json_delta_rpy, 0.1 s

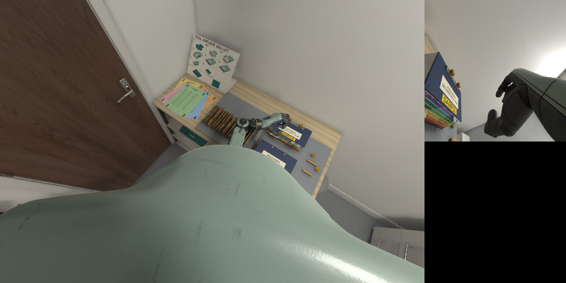R 586 -323 1007, -18 -87 -46, 64 -46 61, 22, tips 22 27 130, 23 82 130, 8 53 89, -13 48 79. Base. Camera 90 11 1737, 42 8 -90, 18 -98 0

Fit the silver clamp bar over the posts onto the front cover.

{"arm": {"position": {"x": 2.7, "y": 2.7, "z": -2.0}, "rotation": {"roll": 1.8, "pitch": -2.5, "yaw": -2.9}, "grip": 0.21, "thumb": {"thumb_x": 0.7, "thumb_y": 3.0, "thumb_z": -0.1}}}
